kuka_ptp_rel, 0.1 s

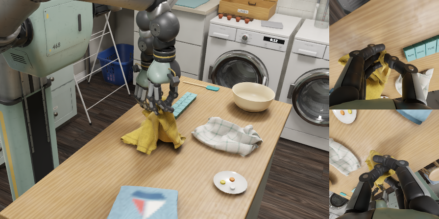R joints 128 18 -118 97 -69 30 -64, 547 -83 204, 5 1 -100, -64 -77 -4, 0, tips 0 7 141, 23 -14 139, 0 20 152, -23 -14 139. L joints 112 29 -112 130 -70 5 71, 396 113 71, 4 1 -100, 47 88 3, 2, tips 0 7 141, 23 -7 144, 0 -13 146, -23 -8 144. Torso joints 742. Base. Camera 926 -889 708, -37 79 -50, 89 45 6

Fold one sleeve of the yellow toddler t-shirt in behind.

R: PTP_REL {A1 0.72, A2 0.75, A3 0.22, A4 0.44, A5 -0.45, A6 -0.01, A7 0.41}
L: PTP_REL {A1 1.22, A2 0.41, A3 0.90, A4 0.21, A5 -0.45, A6 1.22, A7 -1.62}
L: GRIP(0.0)
L: SET_middle({middle_x 0.0, middle_y 1.2, middle_z -0.2})
